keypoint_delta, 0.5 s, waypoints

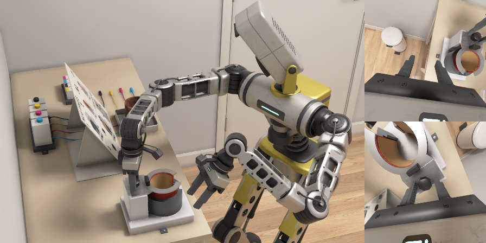R -147 1200 1386, 0 100 0, -9 0 -100, 44. L 44 1150 1256, -55 82 -17, -29 0 96, 52. Base. Camera 1355, 0 57 82, 100 -1 0

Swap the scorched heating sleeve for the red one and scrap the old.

R500500500494500461505500540 B500500500
